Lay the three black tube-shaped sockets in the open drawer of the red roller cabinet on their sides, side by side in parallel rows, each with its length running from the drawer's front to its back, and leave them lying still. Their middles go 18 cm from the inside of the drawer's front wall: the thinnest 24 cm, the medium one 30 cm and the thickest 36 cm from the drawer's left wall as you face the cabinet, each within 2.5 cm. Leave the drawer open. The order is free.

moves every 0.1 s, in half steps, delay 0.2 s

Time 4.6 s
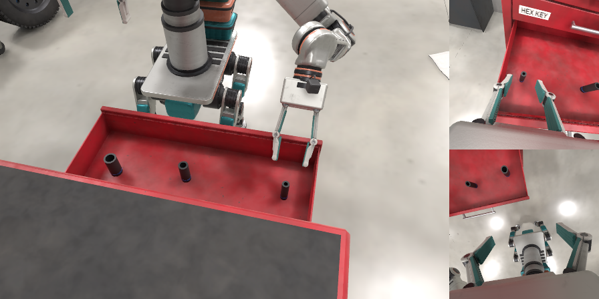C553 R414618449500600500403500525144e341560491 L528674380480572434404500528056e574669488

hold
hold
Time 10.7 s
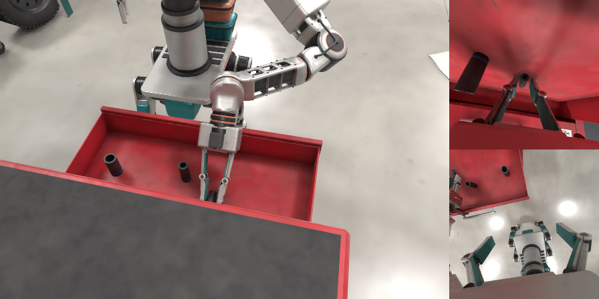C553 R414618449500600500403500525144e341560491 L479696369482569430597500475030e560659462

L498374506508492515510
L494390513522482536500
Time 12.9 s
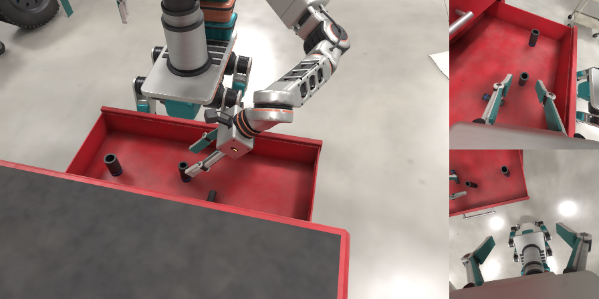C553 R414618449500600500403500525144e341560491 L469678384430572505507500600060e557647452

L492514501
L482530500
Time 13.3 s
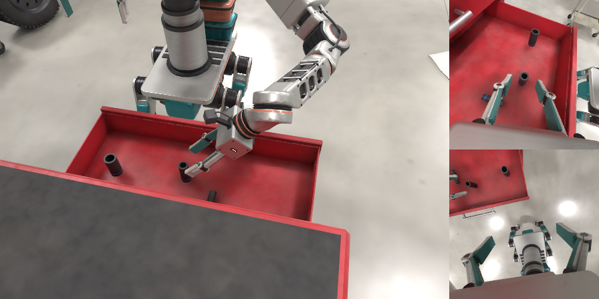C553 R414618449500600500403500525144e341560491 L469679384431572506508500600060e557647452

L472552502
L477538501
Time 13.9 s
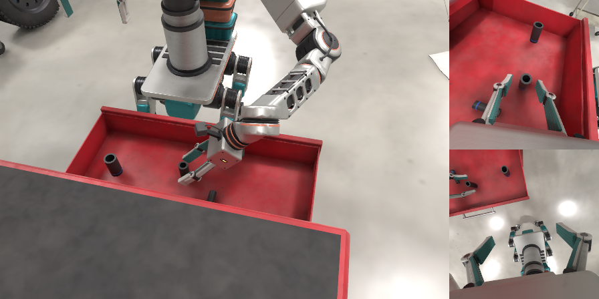C553 R414618449500600500403500525144e341560491 L463688384431572505508500600061e552652452

L500502500500500500460
hold
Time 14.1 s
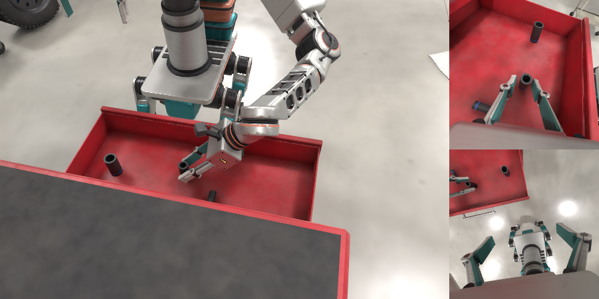C553 R414618449500600500403500525144e341560491 L463689384431572505508500600036e552652452

hold
L500498500
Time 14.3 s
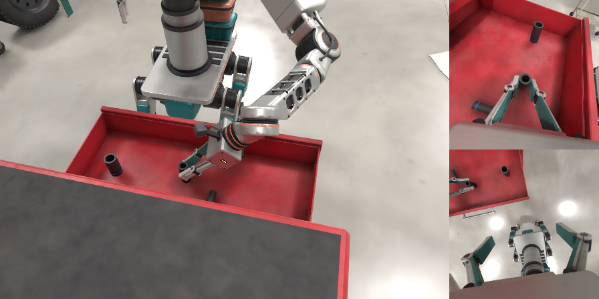C553 R414618449500600500403500525144e341560491 L463689384431572505508500600026e552652452

L500486500
L500468500500500500500
L500446500
L500436500
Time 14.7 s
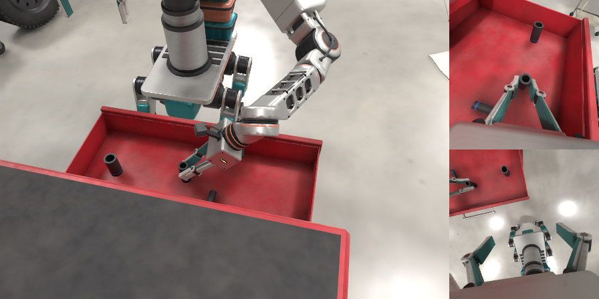C553 R414618449500600500403500525144e341560491 L463689384431572505508500600025e552652452

L500448500
hold
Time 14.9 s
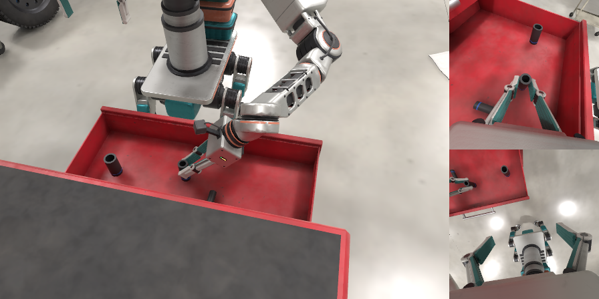C553 R414618449500600500403500525144e341560491 L463685384431572505508500600025e553651452

L500486500
hold
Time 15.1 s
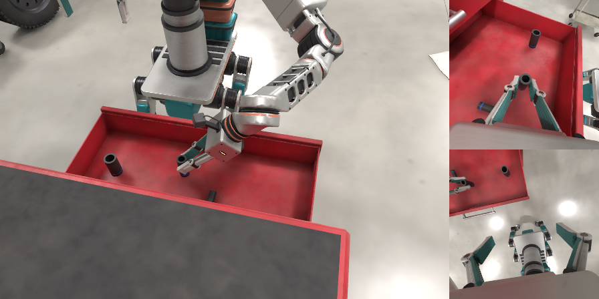C553 R414618449500600500403500525144e341560491 L463680384431572505508500600025e553649451

hold
hold
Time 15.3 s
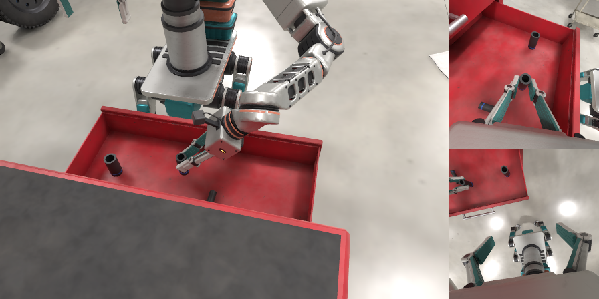C553 R414618449500600500403500525144e341560491 L463679384431572505508500600025e553648451

L500498497487506499500
L502500494470514495500
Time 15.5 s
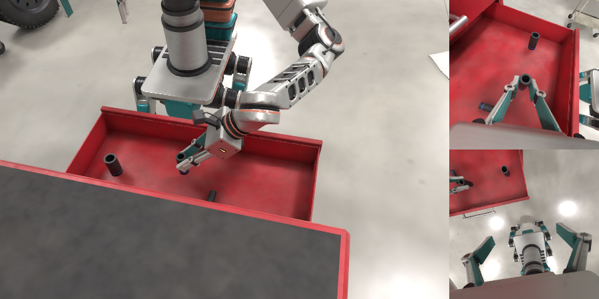C553 R414618449500600500403500525144e341560491 L463679384431572505508500600025e553648450

L502500489441528488500
L505500483415542478500
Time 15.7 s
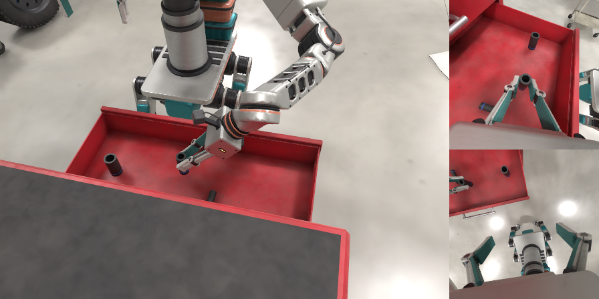C553 R414618449500600500403500525144e341560491 L463679384431572505508500600025e553648451

L503500479396556467500
L503500476387564456500
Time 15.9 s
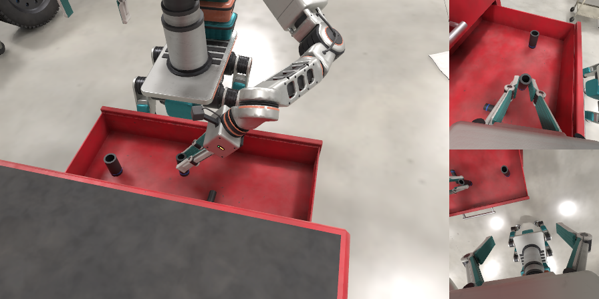C553 R414618449500600500403500525144e341560491 L463679384433574500514512598025e554649451

L504500474386570444500
L504500474388572436500
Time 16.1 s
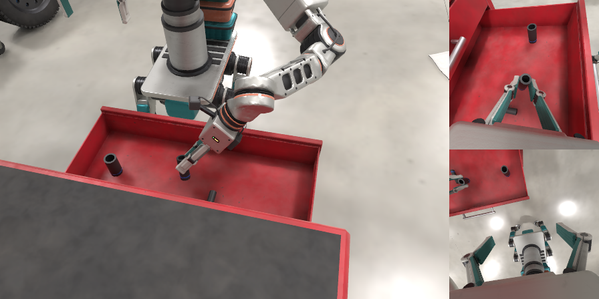C553 R414618449500600500403500525144e341560491 L464679382437577489528535589025e555650453

L503502473394572427500
L503508473400570420500
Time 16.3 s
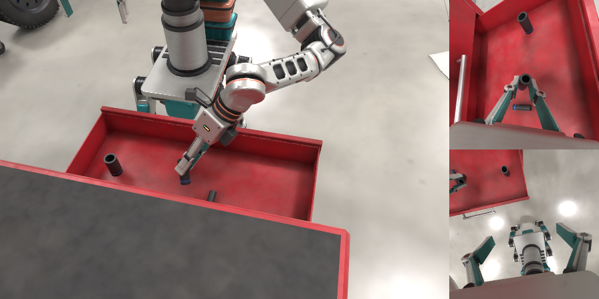C553 R414618449500600500403500525144e341560491 L464679380445580476548554569025e556652454

L503532473407568409500
L501556474416566404500
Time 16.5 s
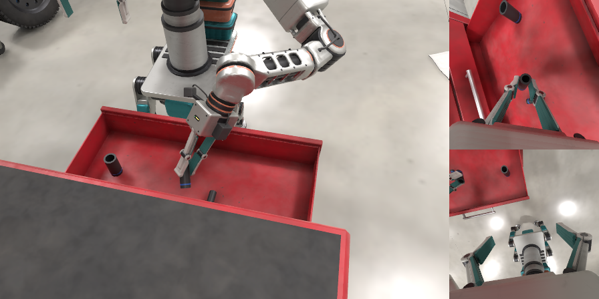C553 R414618449500600500403500525144e341560491 L464680378453580462569560541025e556653455

L499576477431556409500e472538507
L500580482447544424500
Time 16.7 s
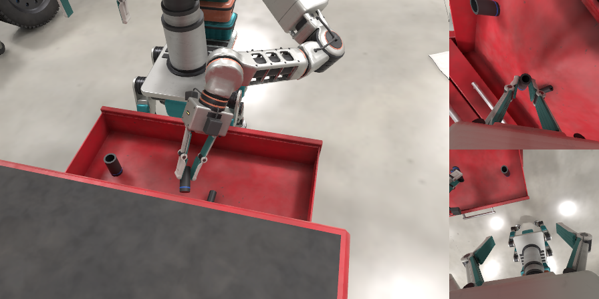C553 R414618449500600500403500525144e341560491 L465681376463578449586549512025e555654455

L501566487466528448500
L501548493481516470513
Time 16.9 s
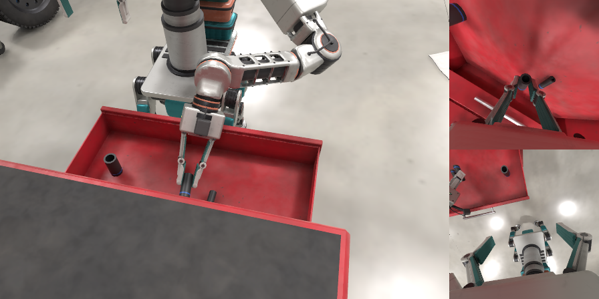C553 R414618449500600500403500525144e341560491 L465686374474574439596525489025e553656455

hold
hold
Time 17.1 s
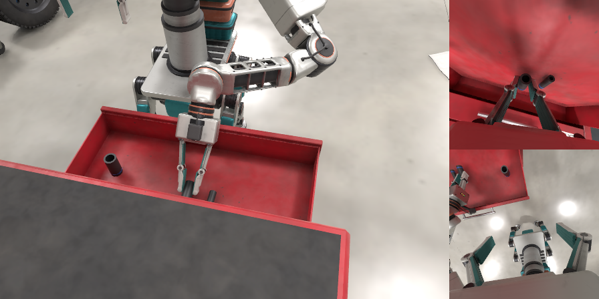C553 R414618449500600500403500525144e341560491 L465692373480571432597506478025e551659456

hold
hold
